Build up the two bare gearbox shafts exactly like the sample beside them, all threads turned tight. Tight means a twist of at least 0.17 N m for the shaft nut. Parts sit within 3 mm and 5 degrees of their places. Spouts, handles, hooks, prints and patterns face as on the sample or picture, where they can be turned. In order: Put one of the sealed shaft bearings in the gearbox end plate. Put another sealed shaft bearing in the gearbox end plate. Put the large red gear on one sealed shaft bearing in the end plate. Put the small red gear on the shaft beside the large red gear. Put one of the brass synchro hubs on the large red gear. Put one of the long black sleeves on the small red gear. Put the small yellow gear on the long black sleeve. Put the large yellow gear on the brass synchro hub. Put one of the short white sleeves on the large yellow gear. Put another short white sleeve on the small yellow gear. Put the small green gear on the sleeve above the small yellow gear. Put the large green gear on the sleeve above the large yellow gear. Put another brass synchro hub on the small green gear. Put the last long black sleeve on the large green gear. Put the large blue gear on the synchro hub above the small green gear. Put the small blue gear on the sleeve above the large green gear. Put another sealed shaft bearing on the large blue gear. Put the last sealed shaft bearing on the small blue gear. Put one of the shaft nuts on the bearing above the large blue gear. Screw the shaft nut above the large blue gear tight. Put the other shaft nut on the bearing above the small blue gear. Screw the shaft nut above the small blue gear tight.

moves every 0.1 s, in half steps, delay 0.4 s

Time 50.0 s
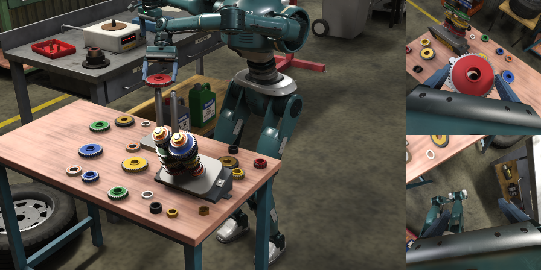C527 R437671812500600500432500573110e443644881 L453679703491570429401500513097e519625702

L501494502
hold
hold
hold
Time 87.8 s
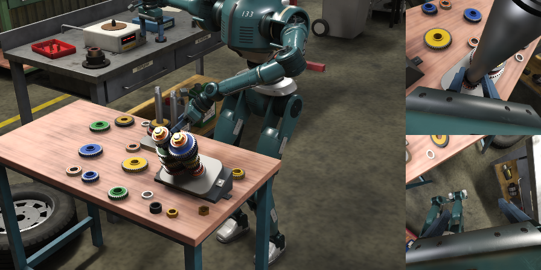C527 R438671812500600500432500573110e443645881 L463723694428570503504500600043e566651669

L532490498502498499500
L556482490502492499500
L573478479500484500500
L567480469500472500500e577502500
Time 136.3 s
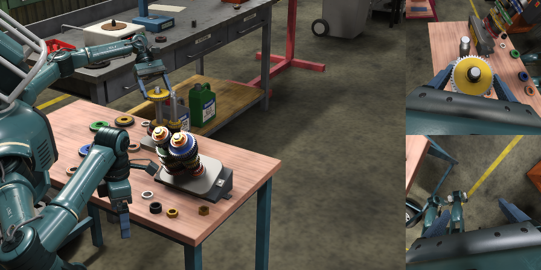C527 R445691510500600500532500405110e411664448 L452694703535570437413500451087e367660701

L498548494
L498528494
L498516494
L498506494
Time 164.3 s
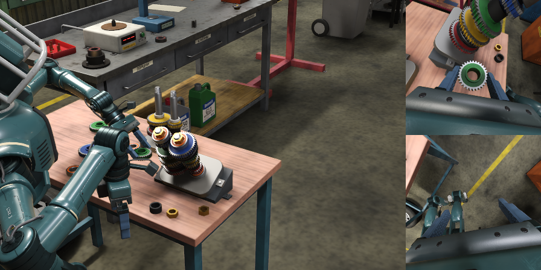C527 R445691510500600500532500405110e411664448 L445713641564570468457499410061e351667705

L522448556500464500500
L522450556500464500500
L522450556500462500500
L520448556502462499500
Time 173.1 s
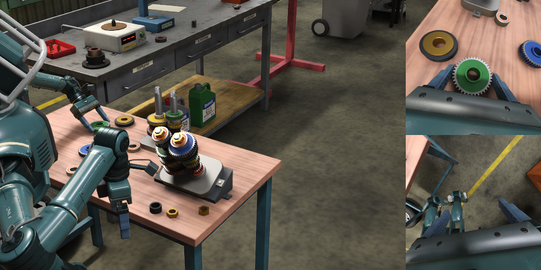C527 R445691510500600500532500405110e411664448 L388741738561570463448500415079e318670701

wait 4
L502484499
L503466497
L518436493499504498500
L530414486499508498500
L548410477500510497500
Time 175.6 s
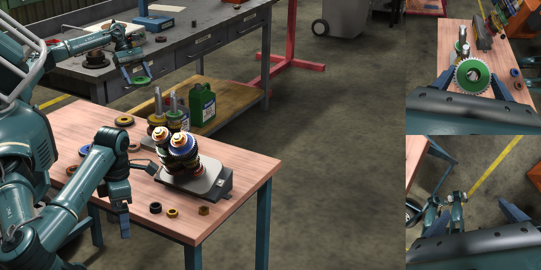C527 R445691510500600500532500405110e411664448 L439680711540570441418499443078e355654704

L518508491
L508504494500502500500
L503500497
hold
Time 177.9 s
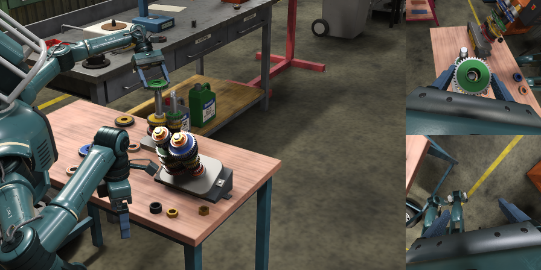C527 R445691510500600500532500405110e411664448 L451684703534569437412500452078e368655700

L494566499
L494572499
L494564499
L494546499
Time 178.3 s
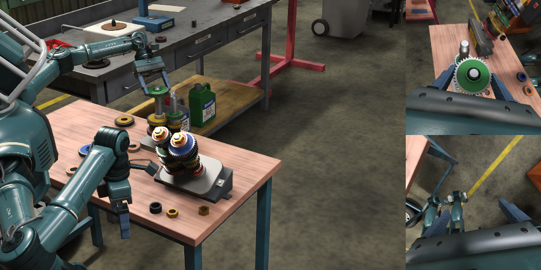C527 R445691510500600500532500405110e411664448 L452692703535569437412500452078e367659701

L494530499e502502499
L494518499e503500500
L493506501
hold
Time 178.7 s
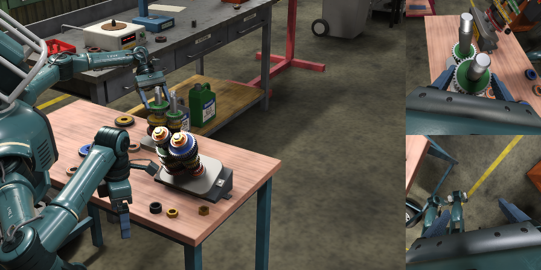C527 R445691510500600500532500405110e411664448 L452706703535569437412500452078e366664702

hold
L494502499501502502510
L494500499501502502509
hold
L497502503
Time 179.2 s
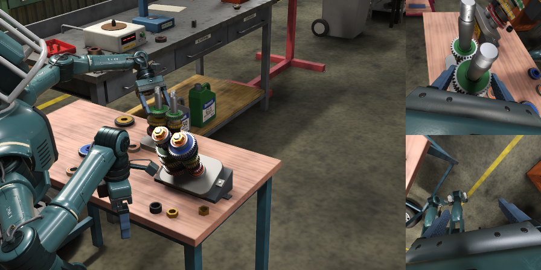C527 R445691510500600500532500405110e411664448 L452708703535569437412500452078e367664702

L492498512
L484494528500498500500
L469492551500494500500
L454496568498488501500
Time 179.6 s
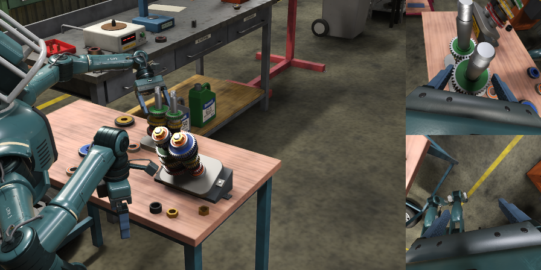C527 R445691510500600500532500405110e411664448 L451708703534570437412500452087e366664702

L445510572500478500500
L442526568500468500500
L441534561500462500500
L443534557500462500509
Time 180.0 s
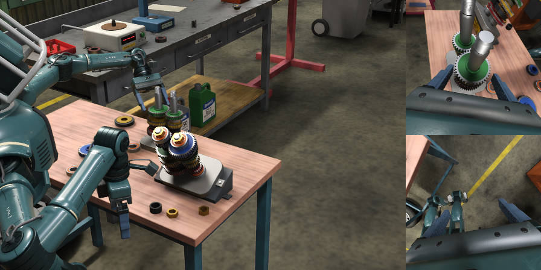C527 R445691510500600500532500405110e411664448 L446707711536570438414500450087e364664703

L444536555500462500500
L444536555500462500500
L444536555501462502500
L443536557501462502500
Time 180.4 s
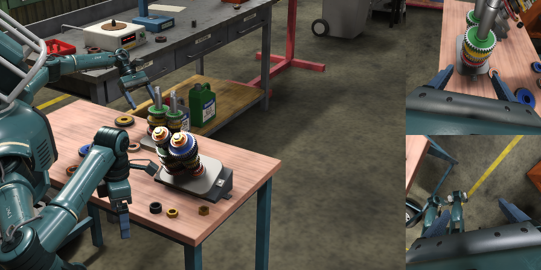C527 R445691510500600500532500405110e411664448 L434712725550569448428500430087e347666705

L444536555500464500500
L445534552500464500500
L454528545500470500500
L465522533500478500500
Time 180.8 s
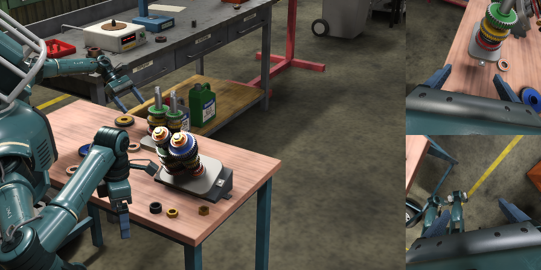C527 R445691510500600500532500405110e411664448 L422720737562570465451500413096e333668705

L479516522500484500500
L486510514501490502500
L492504506
L497502503500498500500
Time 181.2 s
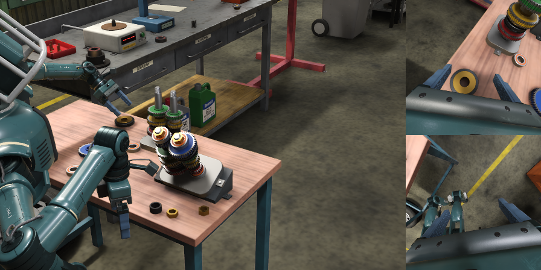C527 R445691510500600500532500405110e411664448 L411727748569569480473499404096e326668703

L498502501
hold
hold
hold
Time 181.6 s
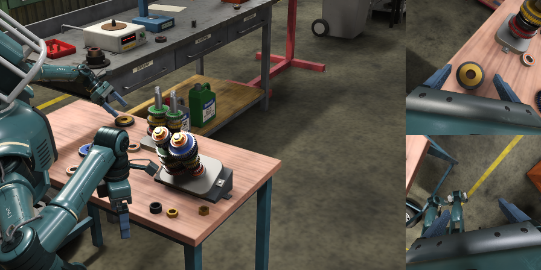C527 R445691510500600500532500405110e411664448 L408729751570570485480500402096e324668703

L507512499
L516526497
L517542496
L514548499502498499500
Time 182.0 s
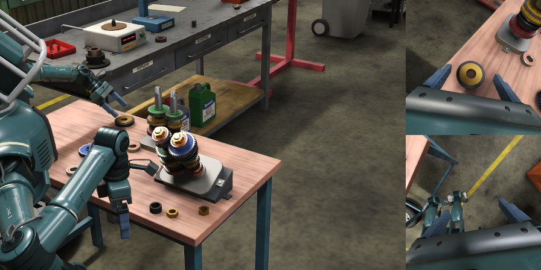C527 R445691510500600500532500405110e411664448 L408729751570570485480499402096e324668703

L509544498
L503532500
L500516500
hold
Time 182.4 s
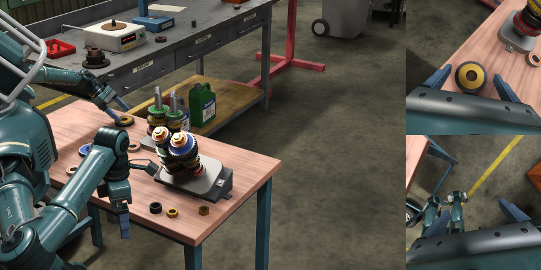C527 R445691510500600500532500405110e411664448 L411736750570570485480500402096e328669704

hold
L500500500501500502460
L500500500500500500460
L500498500500500500460
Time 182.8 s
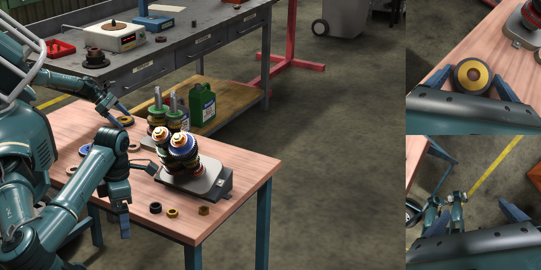C527 R445691510500600500532500405110e411664448 L412741750571569486481500402096e331671704

L500500500500500500460
L500500500500500500490
L500500500500500500490
L500500500500500500490
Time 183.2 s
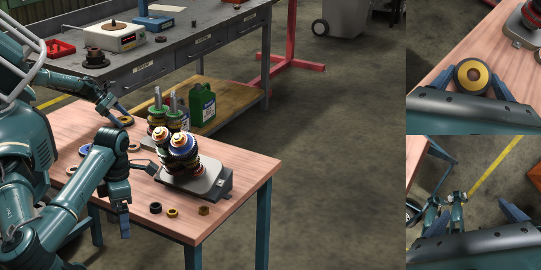C527 R445691510500600500532500405110e411664448 L412741750571569487481500402082e330671704

hold
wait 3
L502484499
L503466497
L512432493499494498500
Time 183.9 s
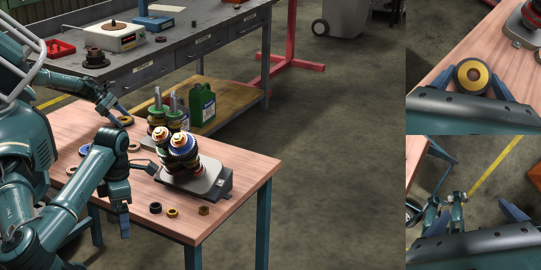C527 R445691510500600500532500405110e411664448 L412741750571569486481500402082e330671704

L517408483499486498500
L530400470500476497500
L538408461500470497500
L546410455500466497500
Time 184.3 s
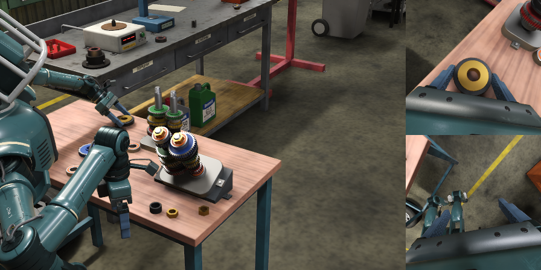C527 R445691510500600500532500405110e411664448 L412738750570570487481500402082e327670704

L545412454499464498500
L546414452497464497500
L545416454497466497500
L546416455500466497500
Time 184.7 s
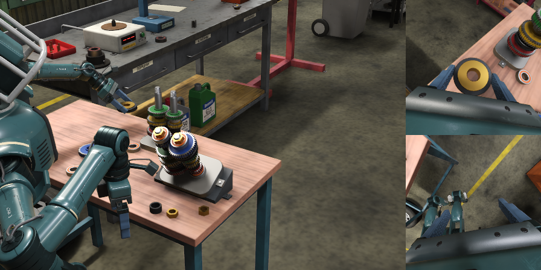C527 R445691510500600500532500405110e411664448 L419719743571570501500500400082e318667701

L544416456502464499500
L544416456499462498500
L544416456499462498500
L543420455500464497500e578482511
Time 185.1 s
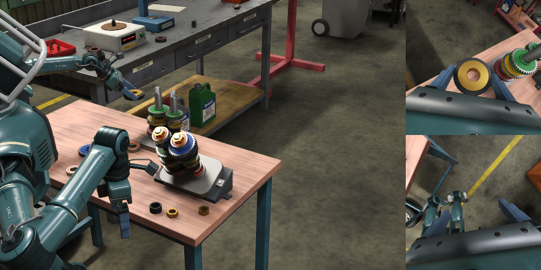C527 R445691510500600500532500405110e411664448 L429701734569570519527500404082e320666702

L543424455500464497500e590472507
L545438454500462500500
L545456454500462500500
L545480454502464499500
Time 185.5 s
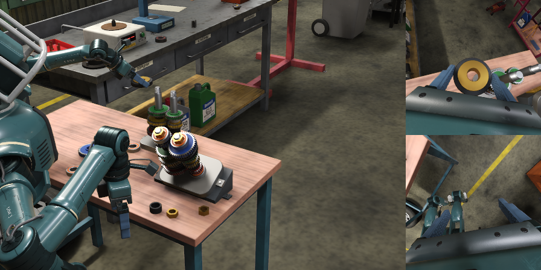C527 R445691510500600500532500405110e411663448 L438684724560570538553500415082e334664705

L545498454502464499500
L545512454500462500500
L543518452500462500500
L543520452500462500500
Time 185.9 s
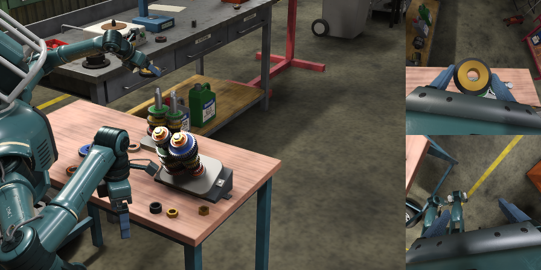C527 R445691510500600500532500405110e411664448 L447673716549570552572500431082e350659705

L542518453500464497500
L534516460502470499500e570494459
L525510470502478499500e549484465
L515504480500486500500e530482476
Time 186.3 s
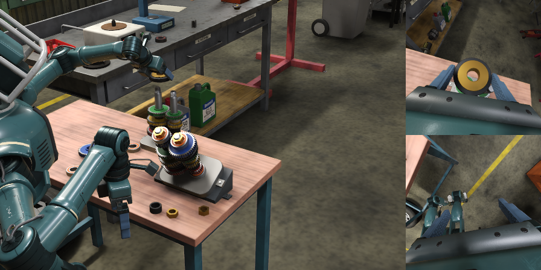C527 R445691510500600500532500405110e411663448 L456675706532570564589501454082e372657699

L510500487500492500500e516484485
L505498493e507486492
L502498496502498499500e502490496
Le503496497
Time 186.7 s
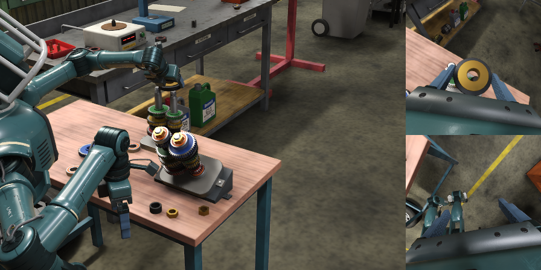C527 R445691510500600500532500405110e411664448 L465679697516569570597500477082e389655689

L500494497
hold
hold
L500504500
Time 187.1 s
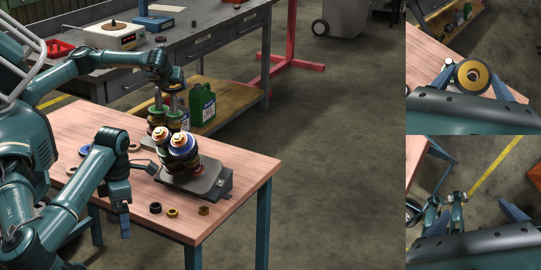C527 R445691510500600500532500405110e411664448 L466680696514569571598500480082e390653688

L501514502
L501522502
L500524500
L499526498
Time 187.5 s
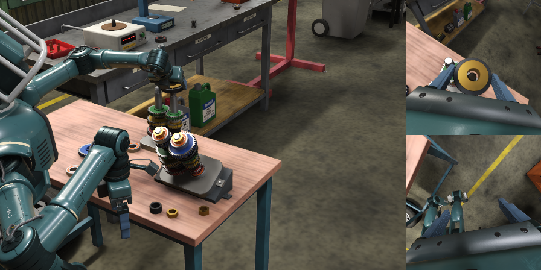C527 R445691510500600500532500405110e411663448 L466680696514569571598500480082e390653688

L499528498500498500500
L499542498
L499552498
L497554497
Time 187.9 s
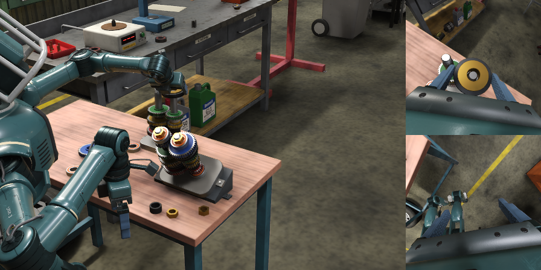C527 R445691510500600500532500405110e411663448 L466686696514569571598500480082e390655689

L497544497
L499528498
L499516498
L497506497
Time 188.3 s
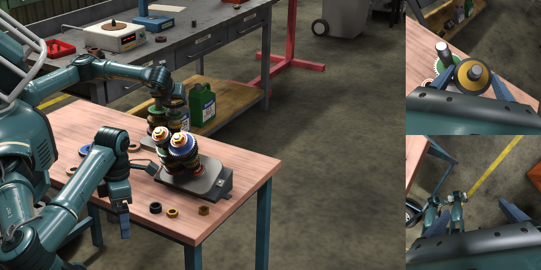C527 R445691510500600500532500405110e411663448 L466698696514570571598500481082e390661689

hold
hold
L499504498498502501510
L499502498498502501509
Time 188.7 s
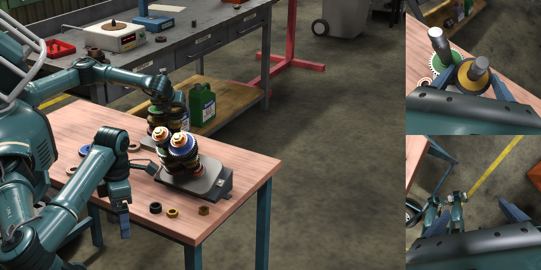C527 R445691510500600500532500405110e411663448 L466702696514569571598500481082e390663689

L499500498500500500500
L499498498
L497496487
L495490471e508490494
L490472446500504500500e507478492
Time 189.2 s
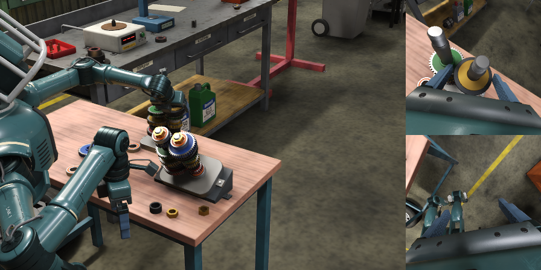C527 R445691510500600500532500405110e411663448 L466702696514570570598500480091e390663689

L486454429500510500500e510466490
L489436426498516501500e501436489
L491422435498522501500e494422489
L492420442500528500500e484422490
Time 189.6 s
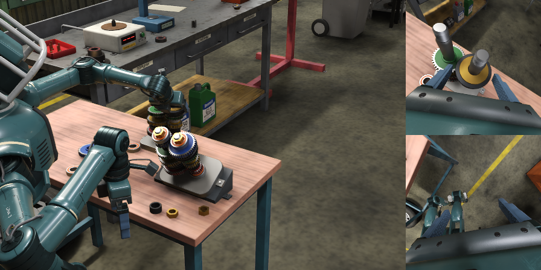C527 R445691510500600500532500405110e411664448 L465699690515569570598500479091e391661688

L493422441500534500461e481440495
L492438439500536500500e483462498
L494456438498538501500
L494476435498538501500
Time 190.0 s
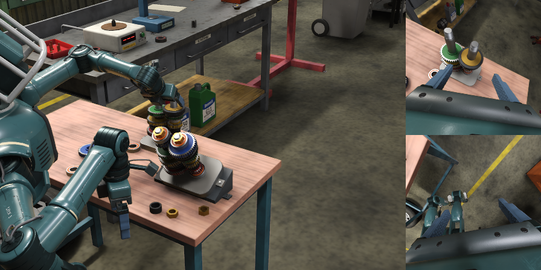C527 R445691510500600500532500405110e411663448 L463683675526569567593500464091e390646686

L493490434500538500500
L492498437500538500500
L492500437500538500500
L493500434499538498500
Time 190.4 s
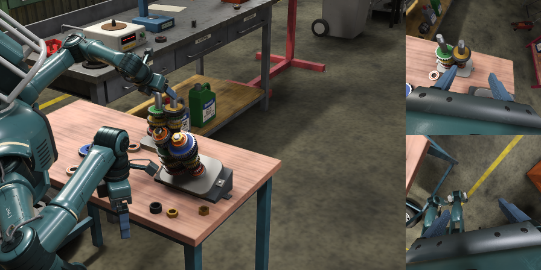C527 R445691510500600500532500405110e411663448 L461673661544570557579500439063e387640686

L493500434497538500500
L491500435498536501500e497494500
L491500435500536500500
L491500435500538500500
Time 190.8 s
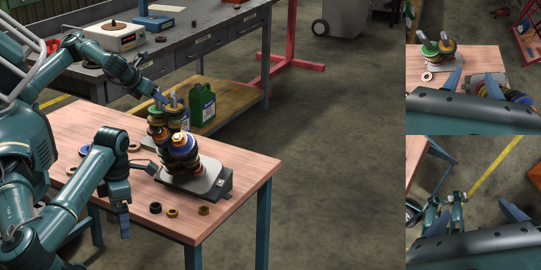C527 R445691510500600500532500405110e411663448 L460673649557569545561500421052e386640687

L491500435500538500500
L490500434500538500500
L490500434498538501500
L491500435497538500500
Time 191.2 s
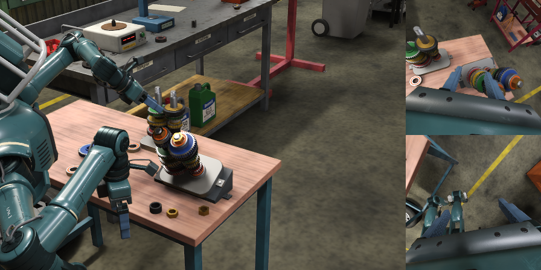C527 R445691510500600500532500405110e411664448 L458673633568570525534500406052e386640687

L491498435499538498500
L490498434500538500500
L490500434500538500500e511502494
L491500435499538498500e509500492
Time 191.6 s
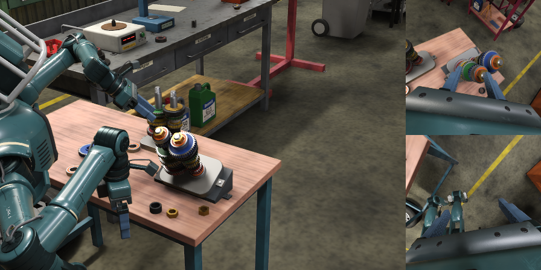C527 R445691510500600500532500405110e411664448 L456673620571570507509500400052e387641686

L490500436499538498500
L488508435500538500500
L490522436498538501500
L493552449498530501500
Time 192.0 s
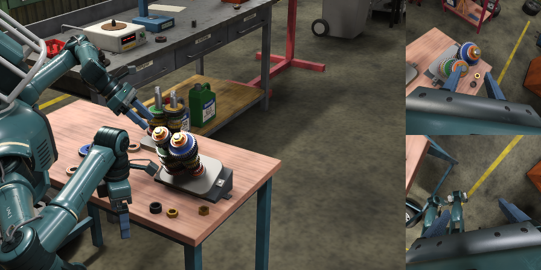C527 R445691510500600500532500405110e411664448 L454673604570569484477500403052e390642684

L494582464499520498500
L495602481500512500500
L496608495e511560504
L497608500e508564504
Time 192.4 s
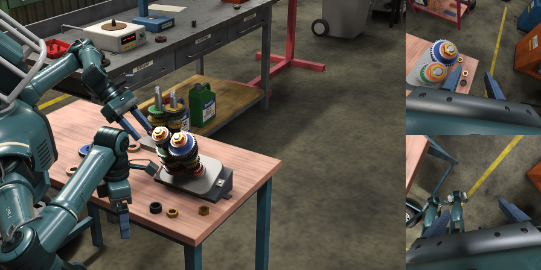C527 R445691510500600500532500405110e411664448 L452676592564570467454500411052e394644682

L498608504e504566505
Re501500502 L500606513e493568508
L502600524e483564517
L502582532e477550519
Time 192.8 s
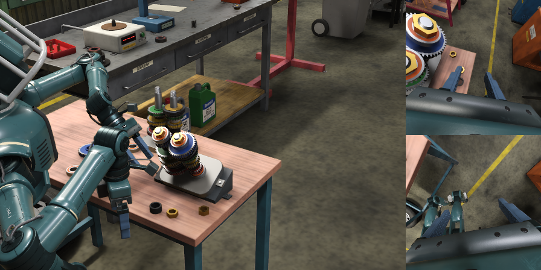C527 R445691510500600500532500405110e411663448 L451702589561570463448500415052e398660682

L501560530e477536516
L502538524e480520516
L501522517e486510511
L500512510e494502505
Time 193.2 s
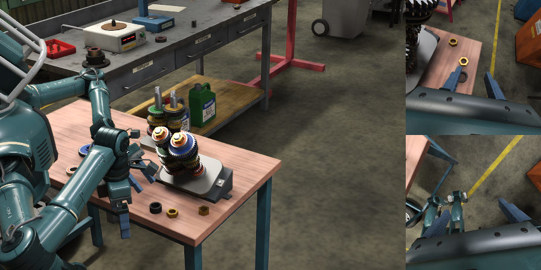C527 R445691510500600500532500405110e411663448 L452723593561570463448500415052e395673685

L501506504
hold
hold
hold
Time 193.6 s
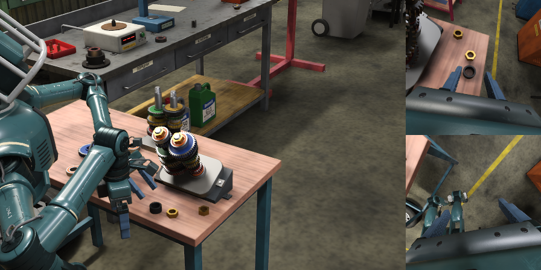C527 R445691510500600500532500405110e411664448 L452729597561570463448500415052e392676687

L506506498
L513514494
L521528491
L527538489497500500500
L521542491
